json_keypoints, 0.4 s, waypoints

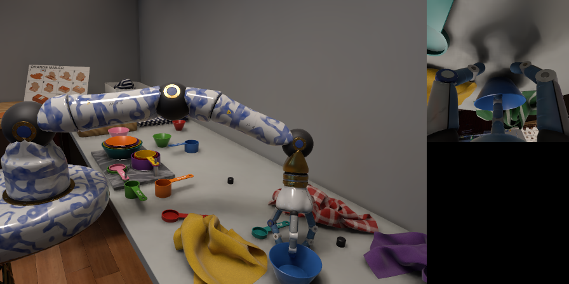R 565 -390 29, -17 -26 -95, 26 -94 21, 49, tips 0 -33 146, 28 16 146, -28 16 146. Base. Camera 61 -806 503, 50 80 -33, 85 -52 4
{"arm": {"points": [585.8, -357.8, 142.8, 556.3, -356.9, 21.4, 574.5, -422.1, 36.3], "thumb": [0.0, -32.8, 146.2], "index": [28.2, 16.0, 146.3], "middle": [-28.3, 16.4, 146.3]}, "base": [0.0, 0.0, 0.000]}

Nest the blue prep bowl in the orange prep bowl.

{"arm": {"points": [607.9, -327.3, 149.1, 591.7, -315.7, 25.9, 612.2, -380.3, 36.2], "thumb": [0.0, -32.5, 146.3], "index": [28.2, 16.0, 146.2], "middle": [-27.8, 16.3, 146.2]}, "base": [0.0, 0.1, 0.000]}
